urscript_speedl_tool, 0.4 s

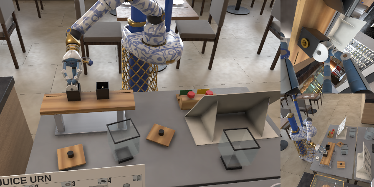R -285 653 907, 9 50 -86, 5 -87 -50, 67, tips 0 -110 130, 6 4 146, -7 4 146. Base. Camera 891, 2 62 79, 100 -3 0

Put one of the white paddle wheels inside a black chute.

speedl(in_tool([0.000, -0.023, 0.003, -0.10, 0.00, 0.01]), a=5)
rq_move(137)
set_thumb([0.000, 0.000, 0.000])
set_index([0.000, 0.000, 0.000])
set_middle([0.000, 0.000, 0.000])
set_base([0.000, 0.000, 0.000])
